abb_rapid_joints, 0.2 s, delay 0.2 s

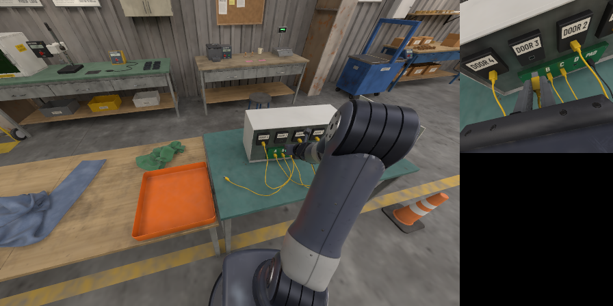R joints 23 34 99 -78 -20 -119, 613 -155 219, 80 2 -59, 4 -100 2, 15. Torso joints 591. Base. Head 0 45. Camera 23 153 760, 71 0 -70, 0 -100 0
MoveAbsJ [23.2,34.4,98.8,-78.4,-19.9,-119.0], vmax, fine, tool0;
g_MoveTo 14.9;
Set_torso [591.4];
Set_base [0.0,0.0,0.0];
Set_head [0.0,44.7];

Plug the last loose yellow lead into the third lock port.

MoveAbsJ [23.7,43.6,90.1,-82.1,-25.3,-118.2], vmax, fine, tool0;
g_MoveTo 0.0;
Set_base [0.2,0.0,0.0];
Set_head [0.1,44.7];
